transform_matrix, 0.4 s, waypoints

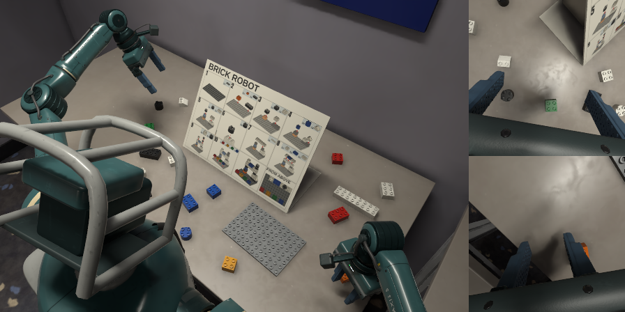R 365 -301 61, -14 7 -99, 48 88 -1, 45. L 513 482 195, 25 -35 -90, -81 -59 1, 110. Base. Camera -22 -326 856, 50 45 -74, 66 -75 -2
right matrix: -0.866 0.480 -0.138 0.365 0.476 0.877 0.065 -0.301 0.153 -0.009 -0.988 0.061; gripper: 0.045
left matrix: 0.533 -0.807 0.253 0.513 -0.726 -0.590 -0.353 0.482 0.434 0.005 -0.901 0.195; gripper: 0.110
base: 0.000 0.000 0.000

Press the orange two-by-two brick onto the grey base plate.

right matrix: -0.866 0.481 -0.136 0.365 0.476 0.877 0.066 -0.301 0.151 -0.007 -0.988 0.061
left matrix: 0.533 -0.807 0.254 0.513 -0.726 -0.590 -0.353 0.481 0.435 0.003 -0.901 0.196
base: 0.045 0.016 0.015
